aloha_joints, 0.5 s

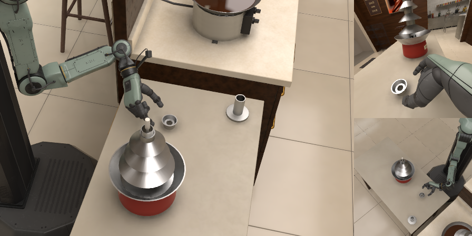R joints -26 -7 110 -56 -94 136, 515 -16 53, 69 -16 -71, -23 -97 0, 51, tips 19 8 149, 20 104 150, 8 52 89, -13 48 79. Torso joints 658. Camera 631 -1230 1464, -2 65 -76, 100 8 5
[-0.457, -0.130, 1.922, -0.970, -1.645, 2.379, 0.44, 0.019, 0.008, 0.149, 0.020, 0.104, 0.150, 0.008, 0.052, 0.089, -0.013, 0.048, 0.079, 0.658]

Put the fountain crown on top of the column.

[-0.448, -0.121, 1.903, -0.966, -1.623, 2.374, 0.43, 0.019, 0.010, 0.149, 0.020, 0.103, 0.150, 0.008, 0.052, 0.090, -0.013, 0.049, 0.079, 0.658]
